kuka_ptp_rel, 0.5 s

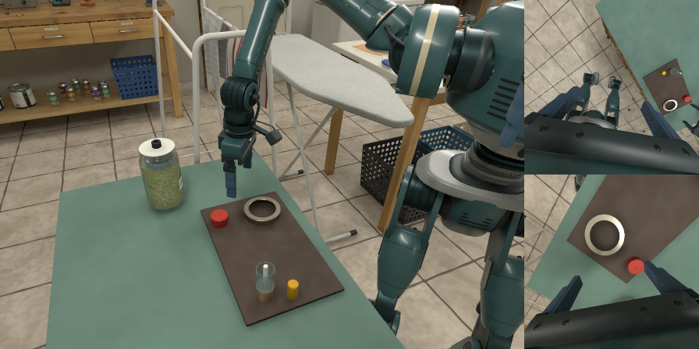R joints 20 123 -67 118 -75 40 -102, 203 -538 112, 0 -2 -100, 99 15 0, 110. L joints 122 8 -86 90 -58 97 -94, 350 -44 402, 0 0 -100, 0 -100 0, 110. Torso joints 411. Base. Camera 794 -226 598, -75 -32 -58, -40 92 1

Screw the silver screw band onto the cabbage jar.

R: PTP_REL {A1 -6.95, A2 -5.54, A3 0.23, A4 6.42, A5 -19.89, A6 -6.35, A7 19.89}
R: GRIP(109.8)
L: PTP_REL {A1 -0.01, A2 0.06, A3 0.00, A4 0.06, A5 0.00, A6 -0.02, A7 0.01}
